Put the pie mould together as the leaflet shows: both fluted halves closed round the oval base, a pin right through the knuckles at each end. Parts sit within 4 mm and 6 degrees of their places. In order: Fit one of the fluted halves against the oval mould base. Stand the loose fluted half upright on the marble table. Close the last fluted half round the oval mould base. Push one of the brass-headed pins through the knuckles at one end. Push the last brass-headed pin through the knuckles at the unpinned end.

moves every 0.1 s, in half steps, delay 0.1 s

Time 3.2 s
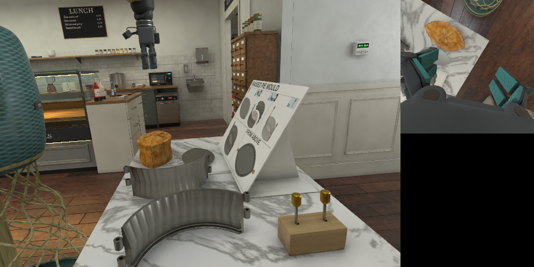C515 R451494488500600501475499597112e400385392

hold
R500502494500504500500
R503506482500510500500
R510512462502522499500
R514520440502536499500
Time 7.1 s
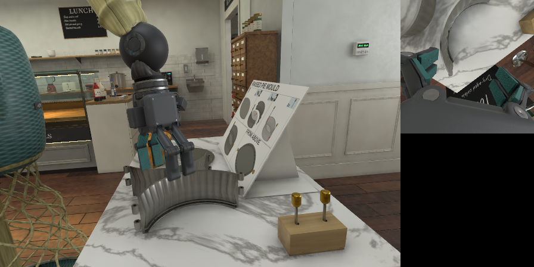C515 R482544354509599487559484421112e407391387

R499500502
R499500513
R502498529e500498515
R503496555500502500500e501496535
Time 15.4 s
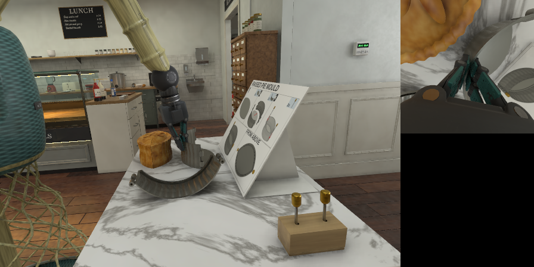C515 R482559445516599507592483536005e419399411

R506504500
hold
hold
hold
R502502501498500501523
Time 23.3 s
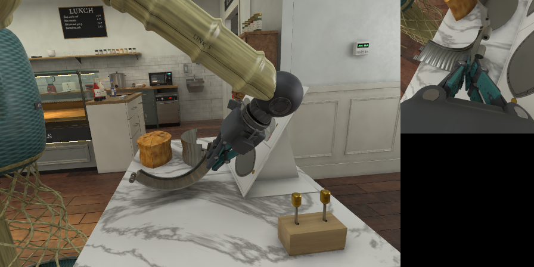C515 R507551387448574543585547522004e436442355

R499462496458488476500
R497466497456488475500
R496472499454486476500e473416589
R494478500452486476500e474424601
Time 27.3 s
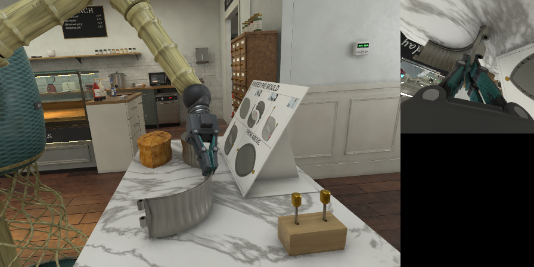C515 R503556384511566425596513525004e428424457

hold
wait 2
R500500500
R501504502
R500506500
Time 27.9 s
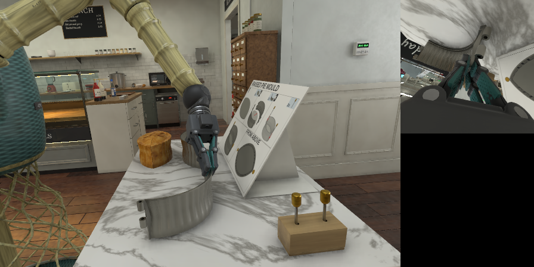C515 R503556384510565425596513525004e428424457

R498498501
hold
hold
hold
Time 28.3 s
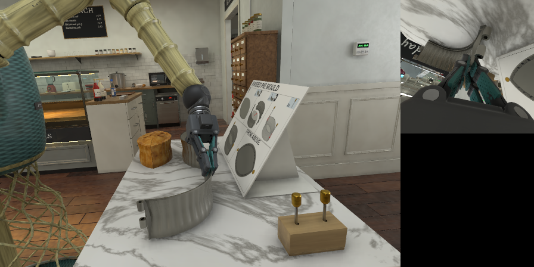C515 R503556384510566425596513525004e428424457

hold
hold
R500500500500500500523
hold
hold
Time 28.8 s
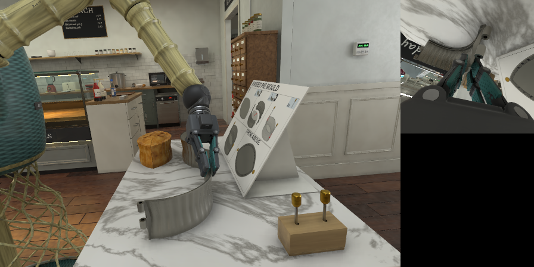C515 R503556384511566425596513525029e428424457

hold
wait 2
R499492504
R498484509
R497480513
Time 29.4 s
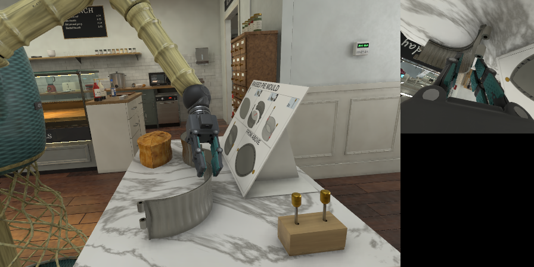C515 R503556384510566425596513525029e427424457

R496478516500500500513
R497472518
R497466518501498502500
R496462516504486505500
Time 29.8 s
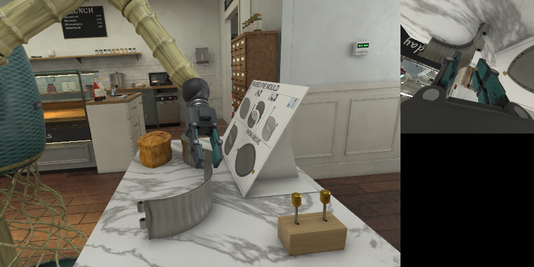C515 R503550388511566425596513525042e423419458

R499458511505474511500e470446469
R499460502507466517500e473438447
R498466494510460520500e473436435
R499480482511452524500
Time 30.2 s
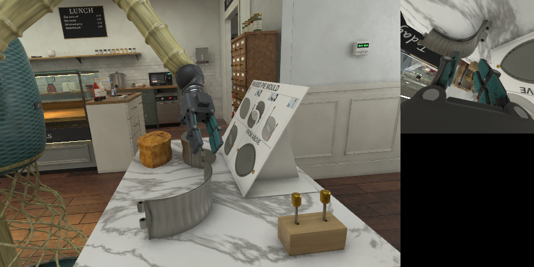C515 R502541390519570432587520545042e417406449

R498490471513448525500
R498496463514444527500
R499496461514440529500e486452348
R498496463514442529500e484464353
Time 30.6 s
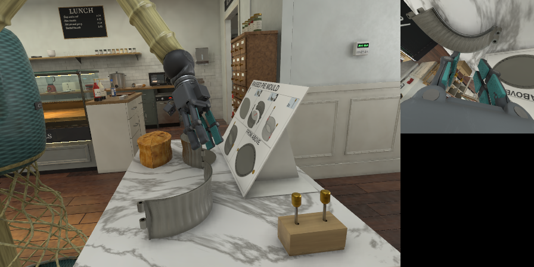C515 R502539384529581449556529578042e413395422

R496494464514444527500e482474353
R497496466513446525500e480486346
R497498468513448525500e480500339
R497500466511446526500e479514338
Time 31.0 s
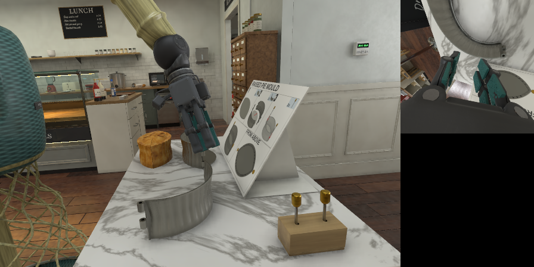C515 R501538376529591471512526596042e409392389

R497506466511444526500e482528339
R497510466514444527500e485544350
R495514468514444527500e492550376
R495512468513446525500e497554393
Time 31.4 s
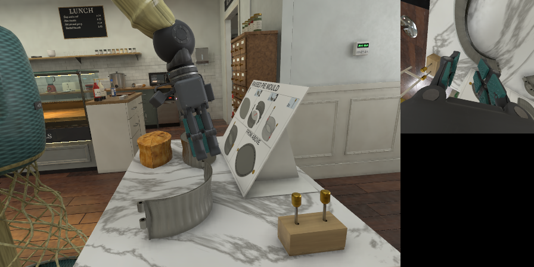C515 R501539369518598491467515593042e405400358

R496510472511450524500e499560401
R497510474510454522500e500564411
R497508476509460518500e503558429
R498506480509466516500
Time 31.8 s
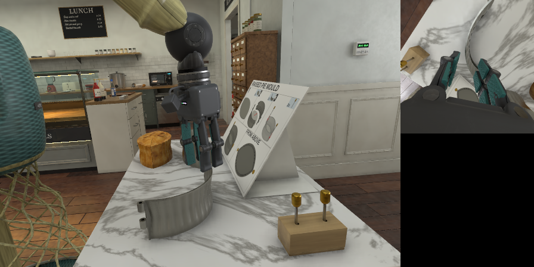C515 R500542362502600503434499575042e405413339

R498506484506472515500
R496506487505476511500
R497502490505480509500
R497502490504486507500
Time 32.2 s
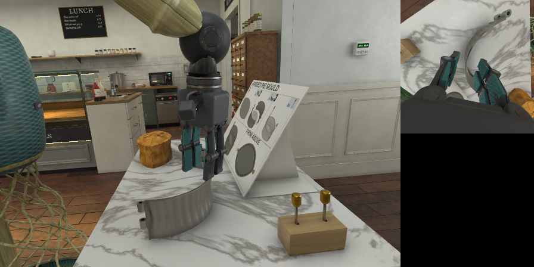C515 R500543359492599507422490561042e406419333

R498502494502488506500
R499500496501490504500
R498500499501494504500
hold
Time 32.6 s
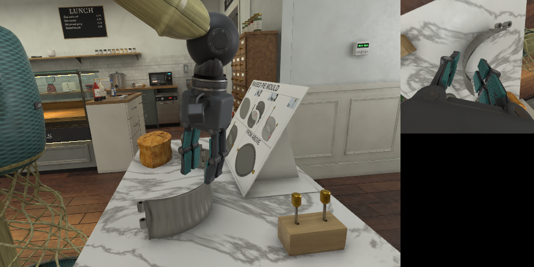C515 R499544357487599508417484553042e407422331

hold
hold
R500508506
R501518512
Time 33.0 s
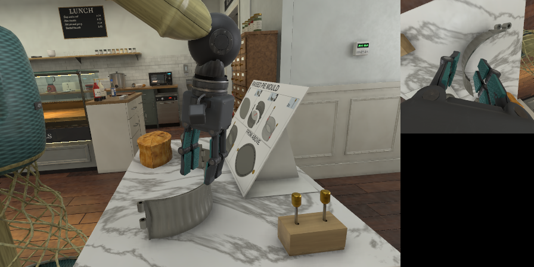C515 R499544357486599509416484552042e407423331

R503530520
R504538522
R500542516
R497538511
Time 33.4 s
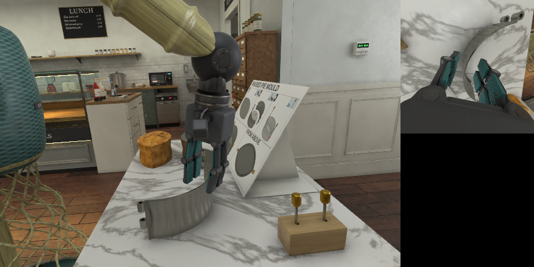C515 R500552360486599509416483552042e411425333

R496534507e510518497
R497528505
R496520501
R496510501499500498460
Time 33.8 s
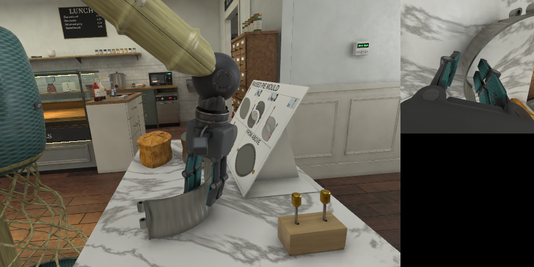C515 R499559361486599509416483552042e415429334

R499502502499500498460
R499500502500500500460
hold
hold
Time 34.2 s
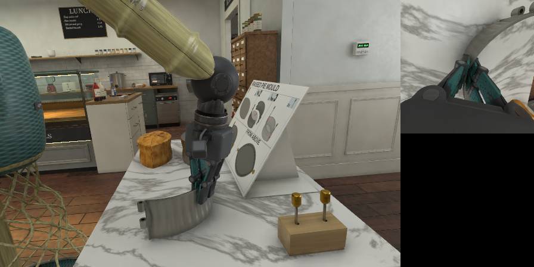C515 R499560362486599509416484552005e415429334

hold
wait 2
R501486502
R499466504500498500500
R502440520500496500500
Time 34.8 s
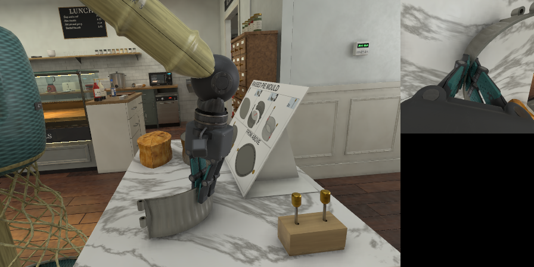C515 R500557362486599509416484552005e413427334

R503420539500492500500
R509408562500488500500
R511412582501484502500e500464535
R515438604499478502500e518476549
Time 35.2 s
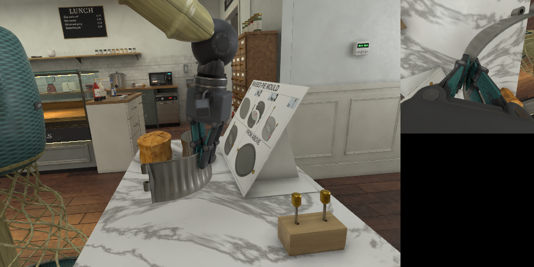C515 R501539374486599507412484544005e411419340

R518470615500476500500
R519490626500474500500
R517496628500474500500
R517498628502474499500
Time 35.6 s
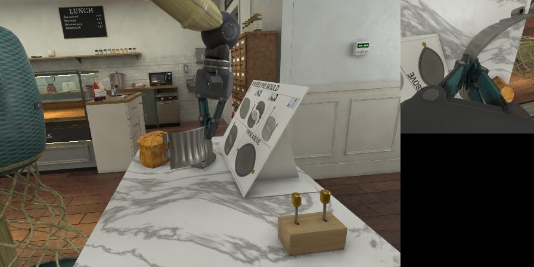C515 R505535397484599504405484528005e418417351

R517498628502474499500
R517500626502474499500e544514575
R517500628502474499500e543518577
R519498626502476499500e540518582
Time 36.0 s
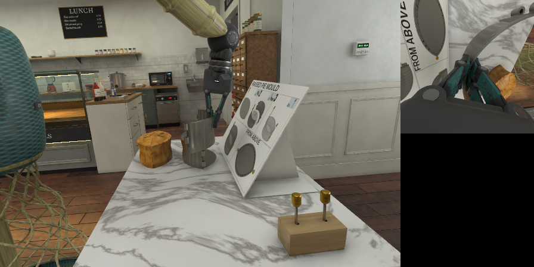C515 R510535428484599501402484506005e430419373

R518498622500476500500e536518583
R512498603500480500500
R510498580502484499500
R506498550502490499500
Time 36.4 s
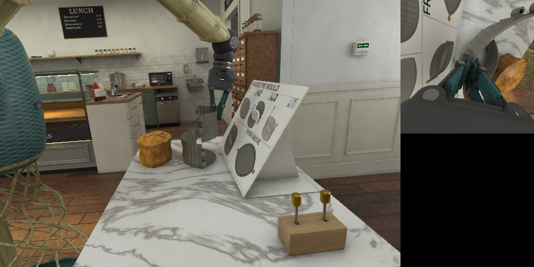C515 R513535449484599498402483492005e436422387

R504498528502494499500
R502498516502496499500
R501498510500498500500
hold
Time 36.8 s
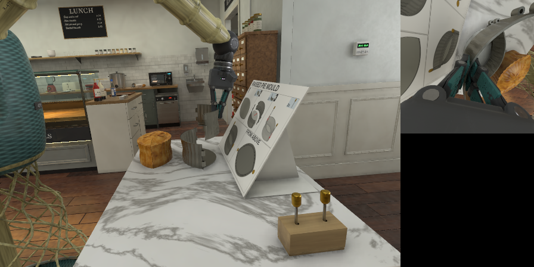C515 R514535456484599498402484488005e438423392

R499498502
hold
hold
R505510503500498500500
R509524504
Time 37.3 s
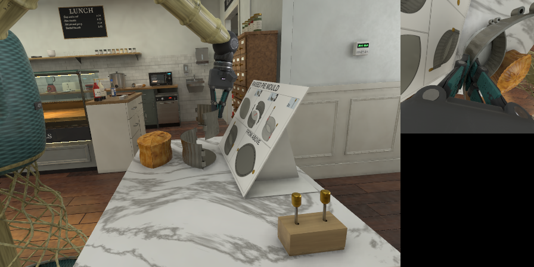C515 R514535456484599498402484488005e438423393

R509546504
R507564504
R503574503
R501570502
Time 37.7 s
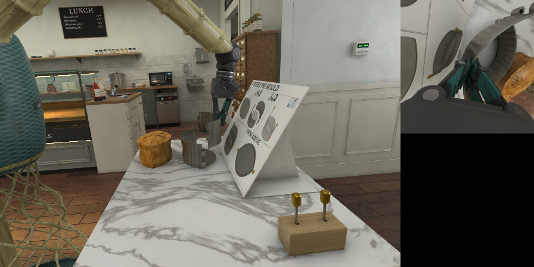C515 R516545457484599498402484487005e441429395

R498556501
R498538499
R498522499
R498516501e506512498
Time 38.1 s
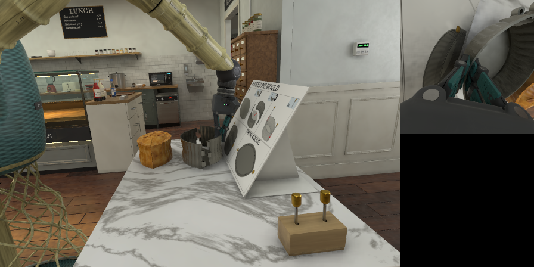C515 R516558457484599498402484487005e445435397

R498510501e506512498
R500506500e502506499
Re502504501
hold
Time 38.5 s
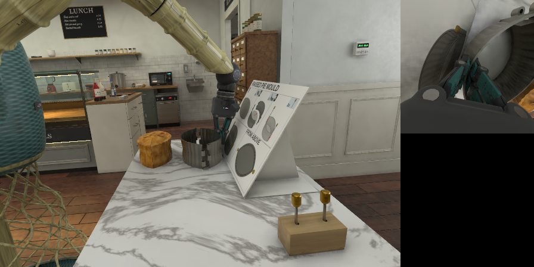C515 R516560457484599498402484487005e445437397

hold
hold
R493504498
R486504496500498500500
R480504495
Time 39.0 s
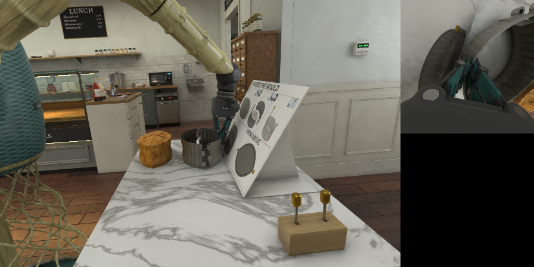C515 R515560457484599498402484487005e445436396

R478504496
R481504497
R483504499
R487504497
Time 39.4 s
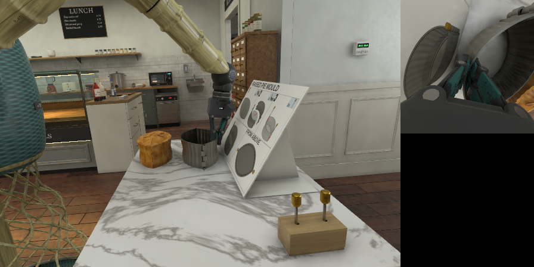C515 R512560456484599498402484486005e444434395

R491504498
hold
hold
hold
R496504501498500501523
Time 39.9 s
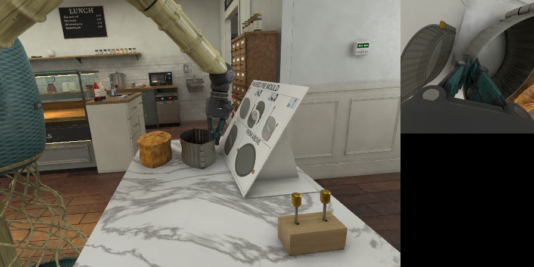C515 R510560456484599498402484486005e443433395

R496502501
hold
hold
hold
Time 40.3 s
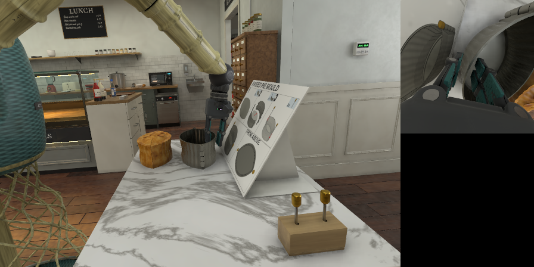C515 R510560456484599497402484486029e443433395

hold
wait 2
R500484500
R500466500
R500444494501500498500
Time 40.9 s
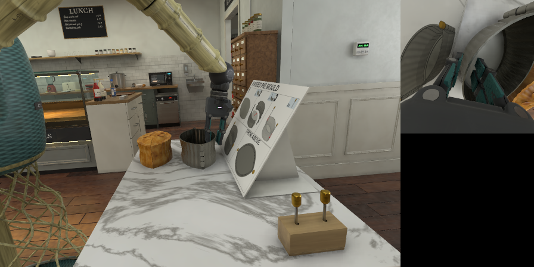C515 R510558456484599497402484486029e443432395

R502428479501500496500
R510430445502500493500e468460445
R515444415501500489513e466468424
R519470391502500491500
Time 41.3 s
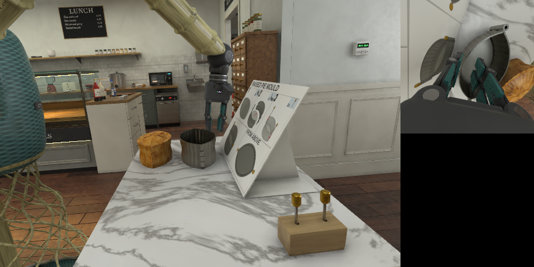C515 R512542444490600498401490486029e435422384

R522492379500500494500
R522502378501500496500
R522500378501500496500
R521500376e478514423
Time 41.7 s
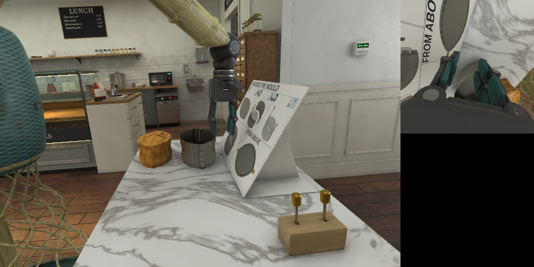C515 R517542417494600500401494486042e430423366

R522500378499500496500e479518425
R526502378499500496500e481520431
R533500381501500496500e483524438
R540500383499500496500e490528449
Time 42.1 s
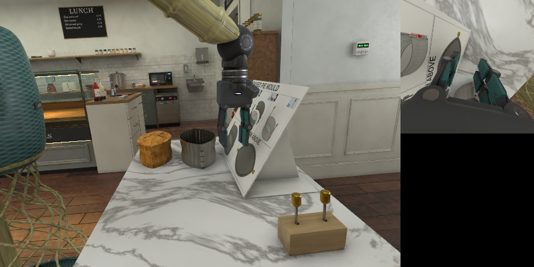C515 R522542390497600500401497486042e425427350

R547500385499500496500e497534459
R557500391e506540471
R564502397499500498500e518548482
R574500402e526552495
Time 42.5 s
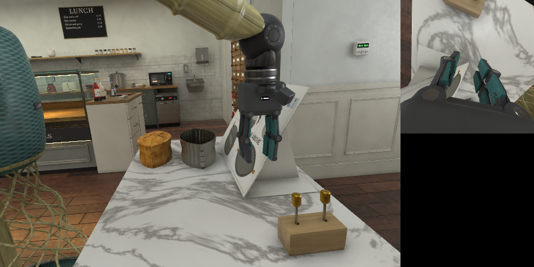C515 R534542365499600501401499486042e427437343

R575500412e536558509
R567500429
R554500449
R537498471
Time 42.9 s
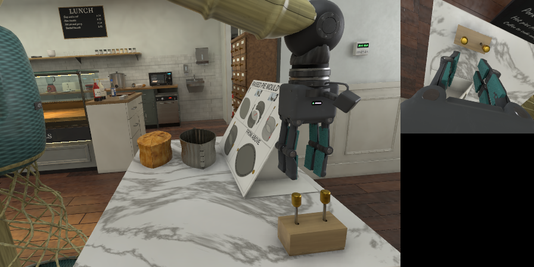C515 R549543347499600501401499486042e434449345

R521496486
R510496493
R508498498
R504500501499500498500
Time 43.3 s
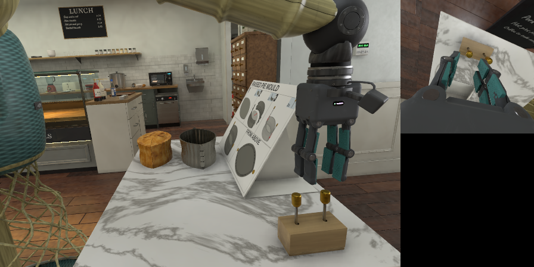C515 R552542345499600500401499486042e436452347

hold
hold
R498498501
hold
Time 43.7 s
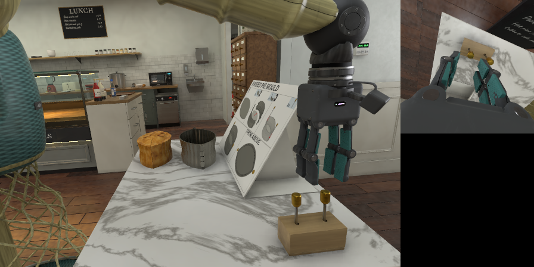C515 R552543345500600500401500486042e437452347

hold
R500506500
R499516498
R499526498
R499530498
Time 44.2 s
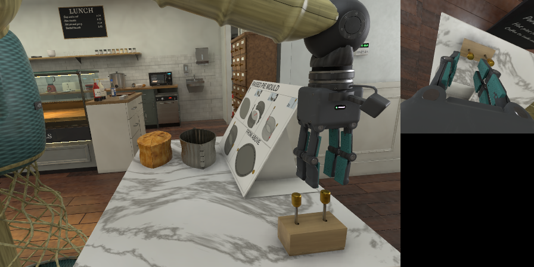C515 R552544344500600500401500486042e437453347

R499528498
R500524500
R499514502
R499506502500500500460
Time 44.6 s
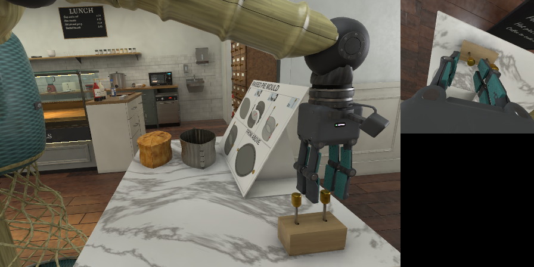C515 R553551343500600500401500486042e438456347

R498502501500500500460
R499500502500500500463
R499500502
hold
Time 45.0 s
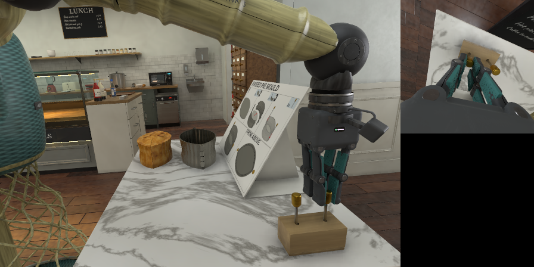C515 R553552344500600500401500486014e438457348

hold
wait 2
R499486502
R499468502
R499444502
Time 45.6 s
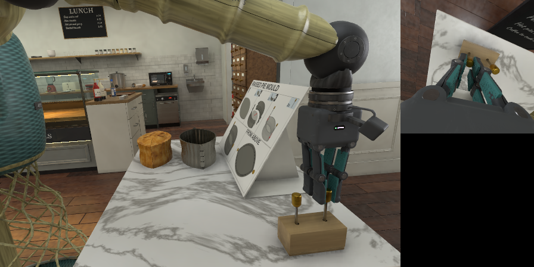C515 R553550344500600500401500486014e438455347

R494428508
R480418526e474450491
R464418548
R449428570
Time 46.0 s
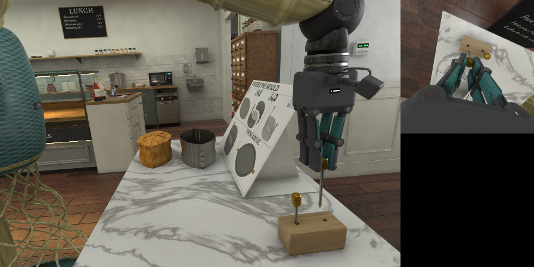C515 R550535348500600500401500486014e434448346

R439444588
R432468598
R429490601502500501500e465448495
R427500602e470458496
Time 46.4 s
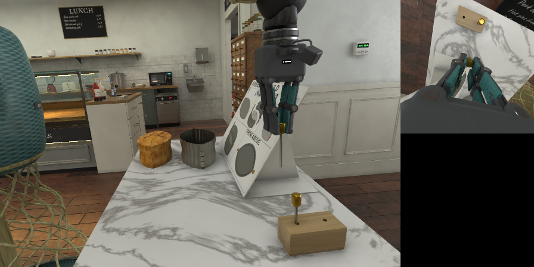C515 R537526367501600500401501486014e425432345

R427500604
R427498604503500503500
R426498606
R428500605504500501500e484466517
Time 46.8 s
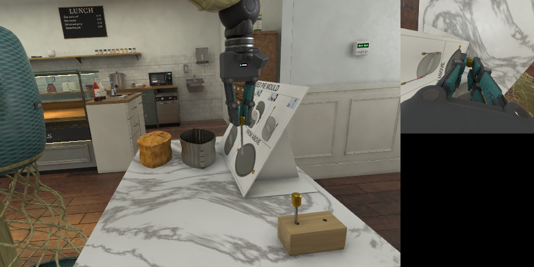C515 R519526392500600502401500486014e418420348

R428500605e485466521
R430502599e491468527
R433504596502500501500
R445510578
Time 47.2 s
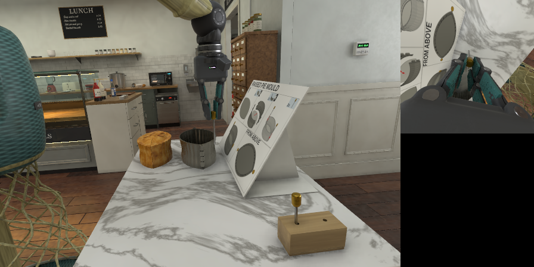C515 R506526411500600503401500486014e416414352

R460514557
R475514536
R484510523
R490506515
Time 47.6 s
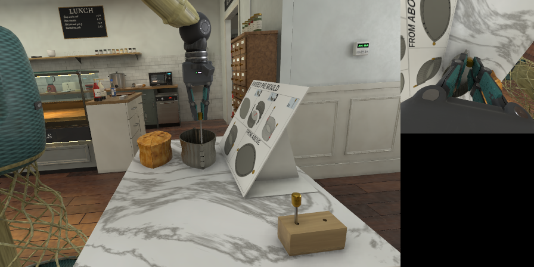C515 R498529422499600504401500486014e416410358

R493502510
R496502507
hold
R499500502
